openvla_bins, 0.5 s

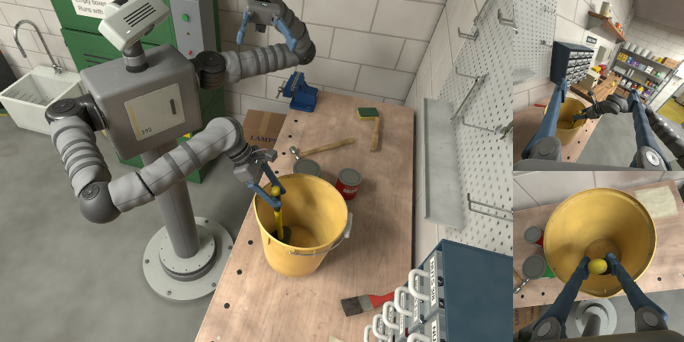R 60 74 971, 56 67 48, -30 71 -63, 30. L 28 -333 864, 9 79 -61, -98 -6 -21, 124. Camera 1045, 1 -66 -75

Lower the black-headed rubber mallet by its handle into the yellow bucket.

110 126 135 128 128 128 44 128 128 128 128 128 128 255
